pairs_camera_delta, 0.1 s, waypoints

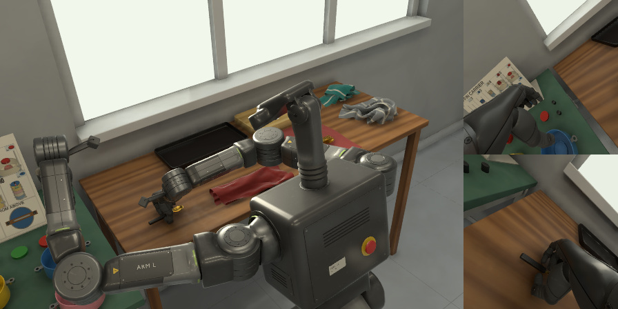R -217 207 1423, 6 83 55, -58 -42 70, 12, tips 18 28 106, 17 66 108, 7 44 74, -10 41 66, -22 39 59. L -448 103 1195, 6 83 56, 56 43 -71, 72, tips 15 -3 125, 21 -90 126, 4 -91 125, -13 -91 122, -28 -93 108. Base. Camera 937, -6 -83 -55

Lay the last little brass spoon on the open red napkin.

R: rotation rx=-0.3 ry=+0.5 rz=-0.2 grip=-2 thumb thumb_x=+0 thumb_y=+3 thumb_z=+0 index index_x=+0 index_y=-2 index_z=+1 middle middle_x=+0 middle_y=+0 middle_z=+0 ring ring_x=+0 ring_y=+0 ring_z=+0 little little_x=+0 little_y=+0 little_z=+0 | L: position x=+0 y=+0 z=+0 rotation rx=+0.2 ry=+0.3 rz=-0.5 grip=+1 index index_x=+0 index_y=+0 index_z=+0 middle middle_x=+0 middle_y=+0 middle_z=+0 ring ring_x=+0 ring_y=+0 ring_z=+0 little little_x=+0 little_y=+1 little_z=+0 | base forward=+0 left=+0 turn_left=+0.0
